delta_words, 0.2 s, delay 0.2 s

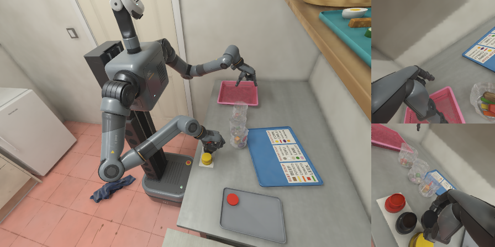R 52 688 535, 1 100 0, 99 -1 15, 43, tips 16 14 123, 26 75 125, 6 74 124, -13 42 56. L 311 592 925, 0 100 0, -100 0 8, 69, tips 17 13 122, 29 -101 125, 6 -44 75, -13 -40 66. Base. Camera 780, -9 69 72, 99 13 0

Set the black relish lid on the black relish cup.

R left 8 away 22 tipaway 1 ccw 1 close 15t501509499i500496499m500497499r500501500 L right 0 open 1t500500500i500496499m500500500r500500500
